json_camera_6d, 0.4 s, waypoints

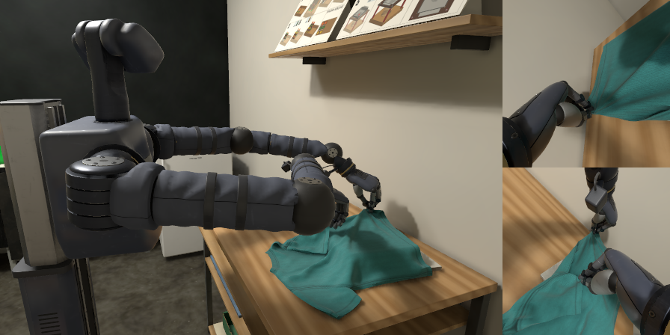R 229 161 957, 4 95 30, 86 -19 48, 0, tips 14 47 123, 22 51 126, 5 47 125, -13 47 122, -28 49 109. L 396 134 1080, 29 88 38, -75 -4 66, 0, tips 14 -44 124, 22 -53 127, 3 -44 123, -13 -47 122, -28 -49 109. Base. Camera 1300, -1 -97 -26
{"right": {"position": [0.229, 0.161, 0.957], "rotation": [-0.511, -0.238, 0.826, 0.858, -0.191, 0.476], "gripper": 0.000, "thumb": [0.014, 0.047, 0.123], "index": [0.022, 0.051, 0.126], "middle": [0.005, 0.047, 0.125], "ring": [-0.013, 0.047, 0.122], "little": [-0.028, 0.049, 0.109]}, "left": {"position": [0.396, 0.134, 1.080], "rotation": [-0.592, 0.476, -0.650, -0.752, -0.036, 0.659], "gripper": 0.000, "thumb": [0.014, -0.044, 0.124], "index": [0.022, -0.053, 0.127], "middle": [0.003, -0.044, 0.123], "ring": [-0.013, -0.047, 0.122], "little": [-0.028, -0.049, 0.109]}, "base": [0.000, 0.000, 0.000]}

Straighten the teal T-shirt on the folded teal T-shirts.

{"right": {"position": [0.229, 0.162, 0.954], "rotation": [-0.526, -0.251, 0.813, 0.849, -0.205, 0.486], "gripper": 0.000, "thumb": [0.020, 0.082, 0.101], "index": [0.018, 0.026, 0.114], "middle": [0.005, 0.038, 0.119], "ring": [-0.013, 0.047, 0.122], "little": [-0.028, 0.049, 0.109]}, "left": {"position": [0.394, 0.132, 1.079], "rotation": [-0.592, 0.476, -0.650, -0.752, -0.035, 0.659], "gripper": 0.000, "thumb": [0.021, -0.083, 0.101], "index": [0.018, -0.026, 0.113], "middle": [0.005, -0.038, 0.120], "ring": [-0.013, -0.047, 0.122], "little": [-0.027, -0.049, 0.109]}, "base": [0.000, 0.000, 0.000]}
